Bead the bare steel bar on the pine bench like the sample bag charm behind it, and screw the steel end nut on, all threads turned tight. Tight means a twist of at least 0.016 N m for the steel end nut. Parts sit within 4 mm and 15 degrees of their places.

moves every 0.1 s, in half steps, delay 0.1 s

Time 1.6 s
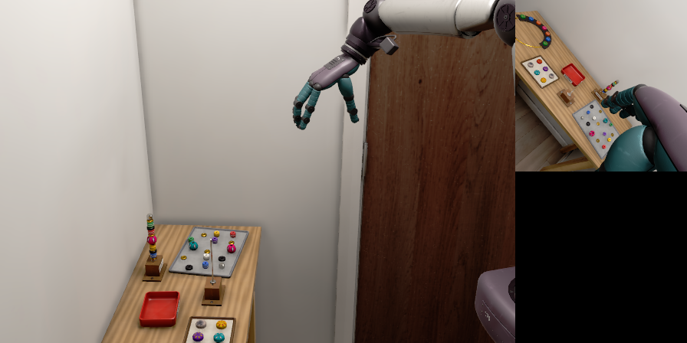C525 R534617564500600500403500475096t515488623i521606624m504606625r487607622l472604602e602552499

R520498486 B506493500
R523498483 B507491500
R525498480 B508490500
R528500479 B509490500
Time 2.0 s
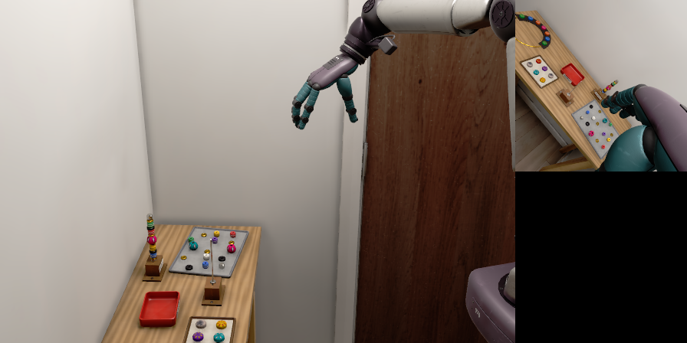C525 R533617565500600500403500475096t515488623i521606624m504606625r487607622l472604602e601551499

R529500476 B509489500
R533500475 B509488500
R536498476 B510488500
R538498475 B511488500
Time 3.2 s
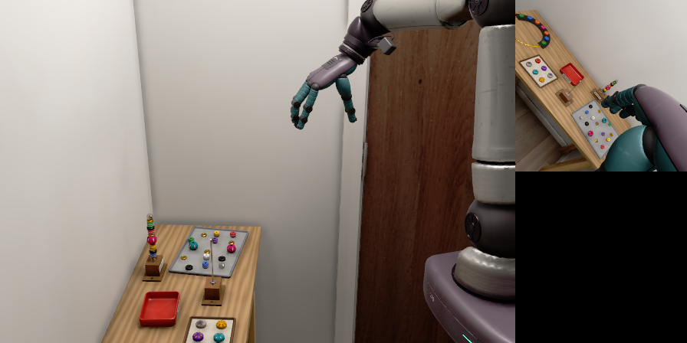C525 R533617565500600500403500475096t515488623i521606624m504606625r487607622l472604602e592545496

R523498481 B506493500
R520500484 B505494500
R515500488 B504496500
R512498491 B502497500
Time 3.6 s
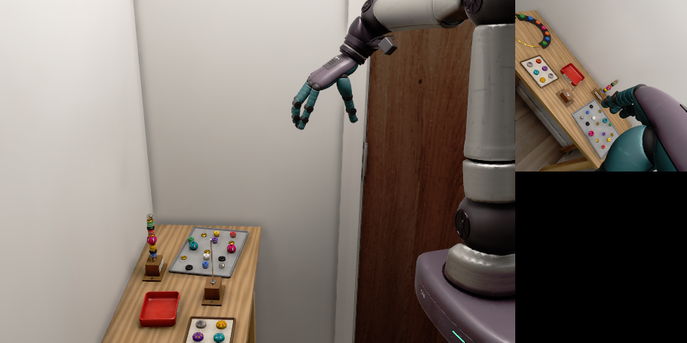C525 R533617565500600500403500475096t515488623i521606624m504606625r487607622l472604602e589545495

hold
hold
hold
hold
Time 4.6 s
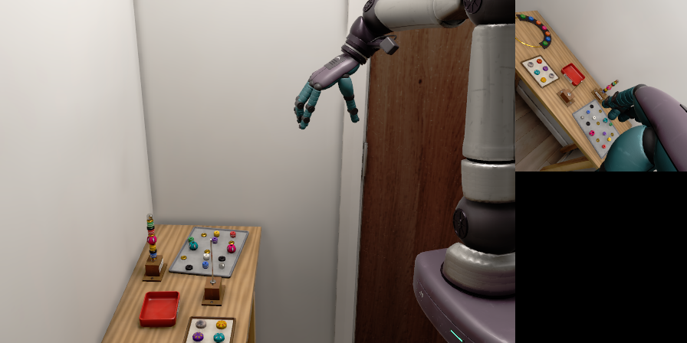C525 R534617564500600500403500475092t515488623i519606624m504585623r487591622l472598605e589544495

Ri498500500m502481468r502475456l504461454
Rl502488462
Rm500499494l500500484
Rt500501500i500499500m500500495r500501495l501501494
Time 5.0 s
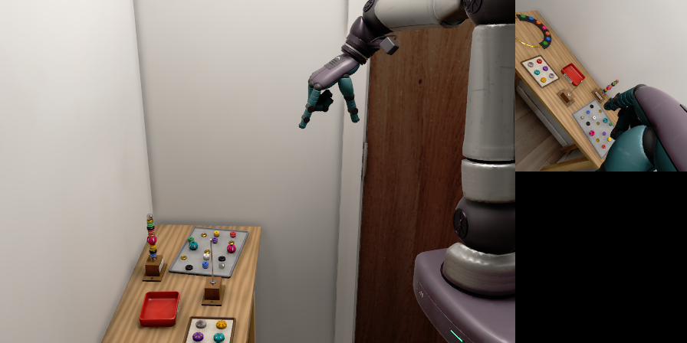C525 R534617564500600500403500475071t515488623i516605624m506543579r490539571l478538565e589544495

R494508502t500511501i499489501
R484520504t500514501i500488501
R466544511500504500500t500514499i500485495
R445570519500508500500t500511493i500487488
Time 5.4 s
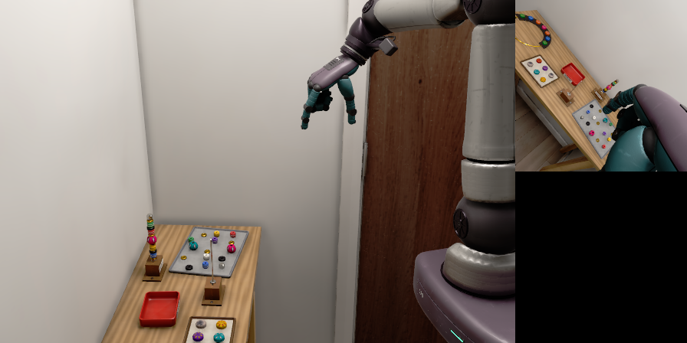C525 R533618565500600500403500475058t515497624i515596625m506543574r490540567l479539559e589544496

R428592525500518500500t500513485i500486483
R416606527500530500500t501511485i501489488
R414610528500540500500t501512489i501490494
R416610527502546499500t501512495i501490499
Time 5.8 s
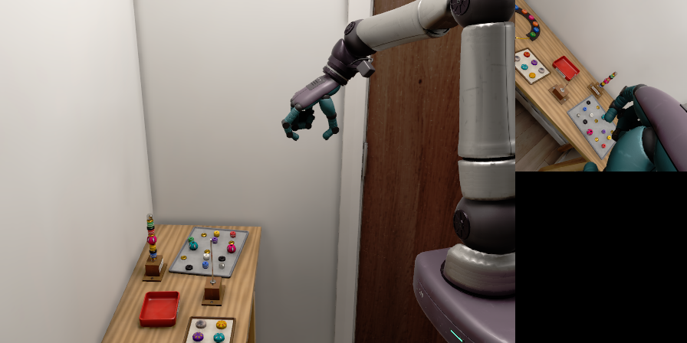C525 R523631568500600499402500483032t516514612i516577609m506543574r490540567l479539559e585547503

R420604526503550501500t501508498i501494500
R424598525503552501500t501509499i501495500
R428594523503552501500t500501500i500498499
R429590522503552501500t500502498i501493497m500500498r500500498l500500499
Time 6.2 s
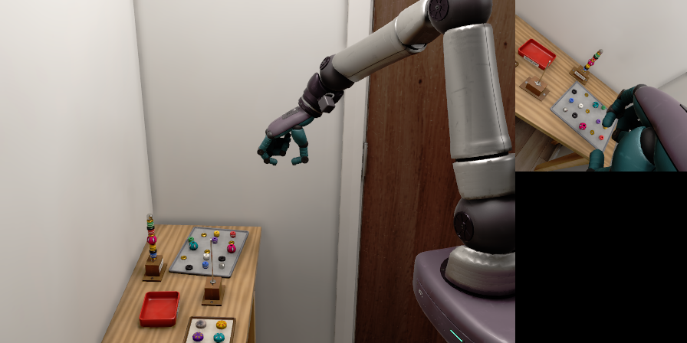C525 R510648573500600499400500509016t517525607i517569608m506543574r490540567l479539559e579550511

R431588522503552501500t500500499i500497500m500500501r500500499l500499500
R432586524503552501500t500502500m500500501
R432588524502552499500t500502500i500498500m500500501
R432588524502552499500t501508498i502492497m500500497r500501498l500501498
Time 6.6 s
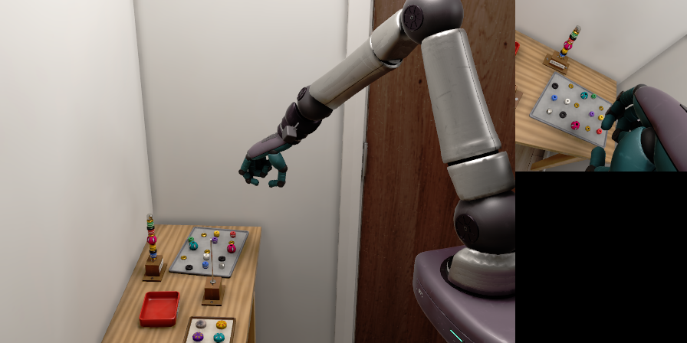C525 R498662576500600499407500536012t517527606i518565608m506543574r490540566l479539559e569555517

R429590522503552501500t500502499i500498499m500501500r500501500l500501500
R426592524503552501500t500500501i499503501r500500501
R422598525503552501500t500497502m500500502
R415604530503550501500
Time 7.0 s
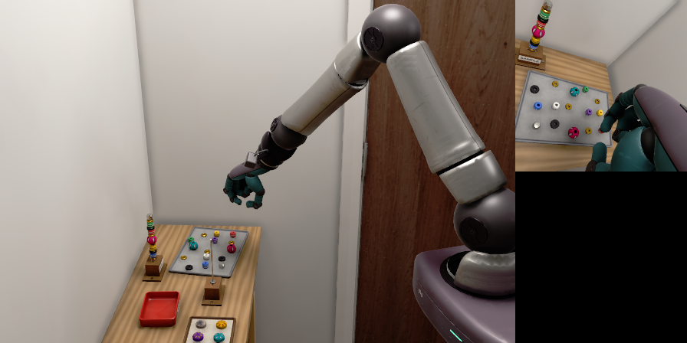C525 R487677580500600499421501561007t517531605i518562607m506544573r490540565l478539559e552564518

R411604530503546501500
R411602530503538501500
R420586526503526501500
R437564520
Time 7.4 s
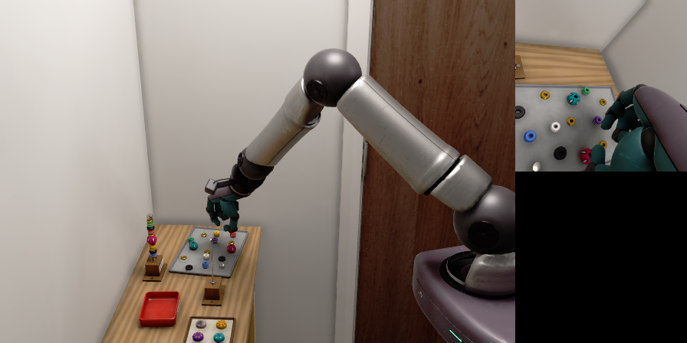C525 R473694585500600499439501579010t517529606i517565608m506543574r490540566l478539559e527582511

R457540512
hold
R492508501502502499500
hold
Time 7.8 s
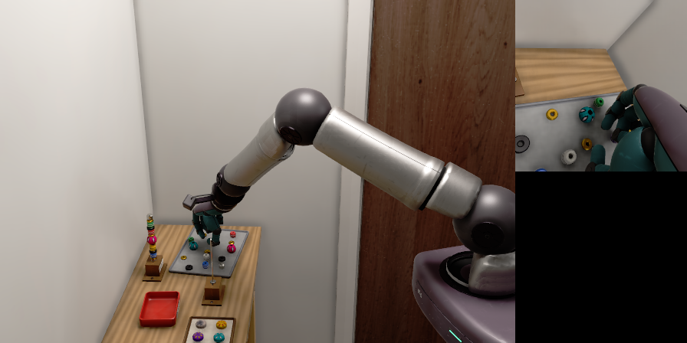C525 R465703588500600499444500583010t517529606i517565608m506543574r490540566l478539559e517595508

hold
R502498499
hold
R504500499
R504512499
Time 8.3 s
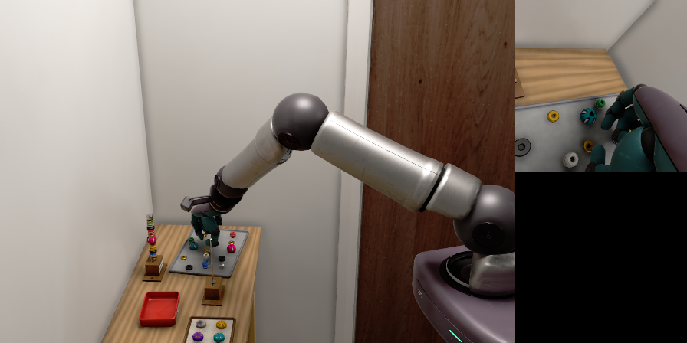C525 R464704588500600500445500583010t517529606i517565608m506543574r490540566l478539559e516596507

R504526500
R504536500
R503538501501500502500
R502530499
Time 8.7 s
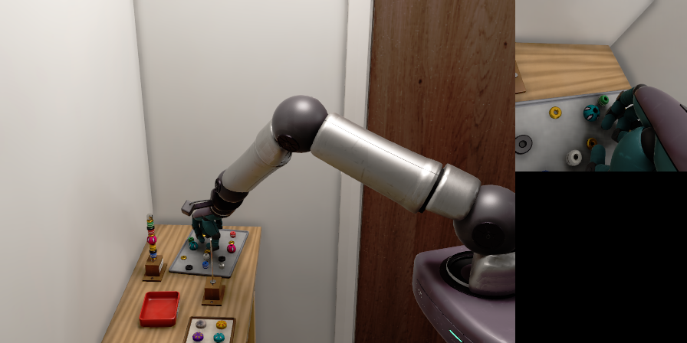C525 R465707588501600500445500583010t517529606i517565608m506543574r490540566l478539559e516598508

R502522499
hold
R501504497
hold
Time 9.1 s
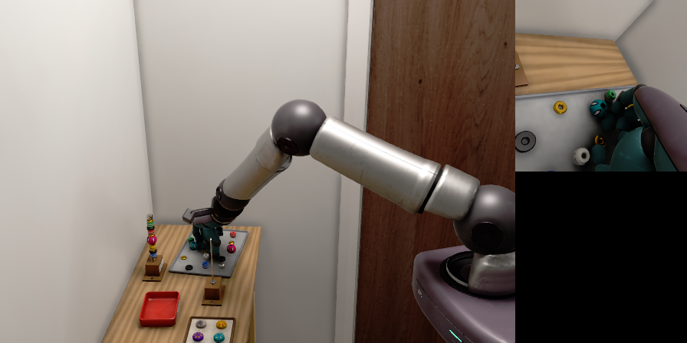C525 R464711588500600500445500583010t517529606i518565607m506543574r490540566l478539559e516601510

hold
R503498497
R503494497i500500501
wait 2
R502494499
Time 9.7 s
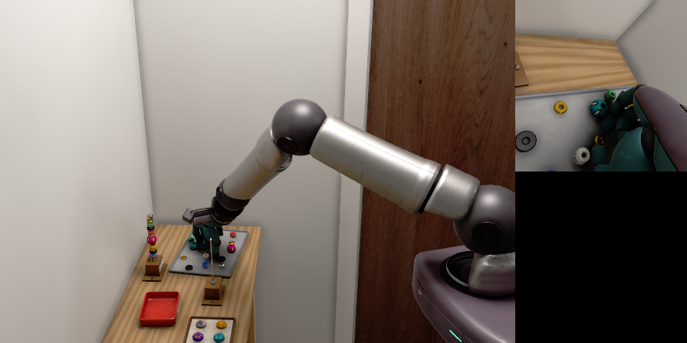C525 R464711588500600500445500583010t517529607i518565608m506543574r490540566l478539559e516600510

hold
R502496499
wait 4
R504496499
hold
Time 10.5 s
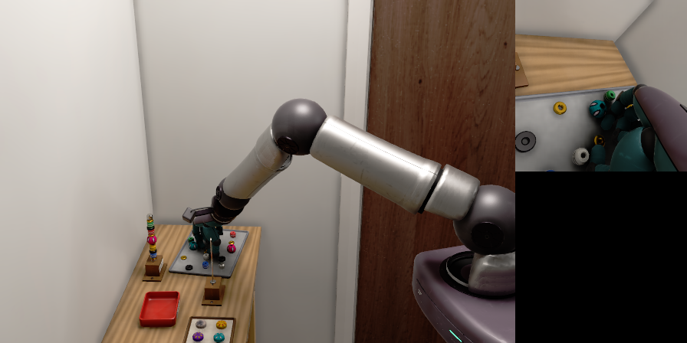C525 R464711588500600500445500583010t517529607i518565608m506543574r490540566l478539559e516600510

hold
hold
Rt500505500i500494500
hold
Ri501494500
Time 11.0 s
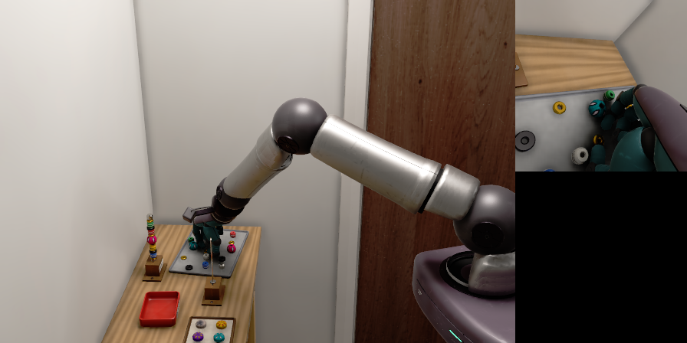C525 R465710588500600500445500583009t517530607i518564608m506543574r490540566l478539559e516600510

Rt500502500i501494500
Ri501494500
Rt500498499i500498498
R503496497t500500498i500498497m500500498r500500498l501500499
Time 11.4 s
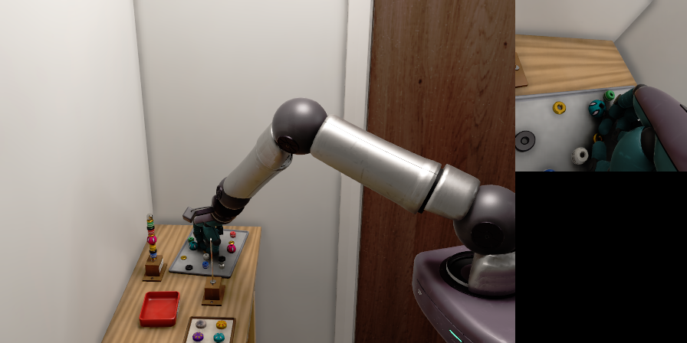C525 R465710588500600500445500583002t517533607i519557609m506543574r490540566l478539559e516600510

R504484494i500499498m500500497r500500497l501500498
R504468488500498500500t501504499i501497500m500500497
R505446474500492500500m500500497r500500497l500500498
R509428456500486500500m500500497l500500498
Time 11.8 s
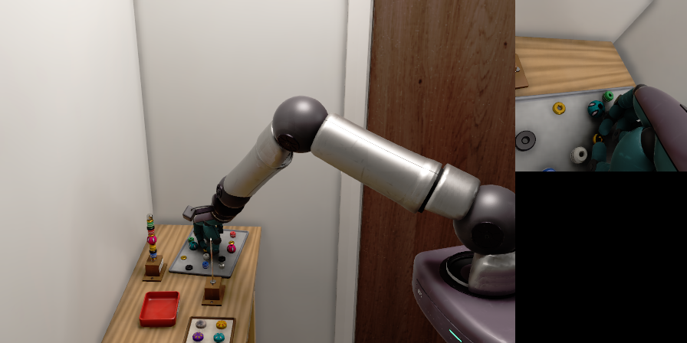C525 R465709587500600500444500583003t517532606i519557608m506543572r490540564l479540558e517598509

R511414438500474500500t500502499i500497498r500501498
R514410424500466500500
R514412418500458500500
R514418418500456500500
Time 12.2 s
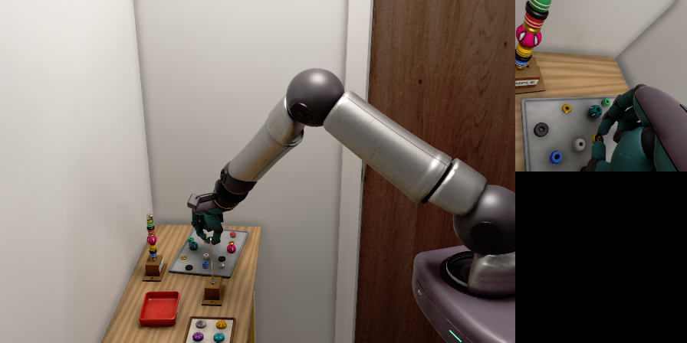C525 R466697579500600500435500576002t518533607i519557609m506543569r490541561l479540556e524584508

R511424417500454500500
R511426417500454500500
R512428412500454500500e576434497
R515426409497456499500e572440486
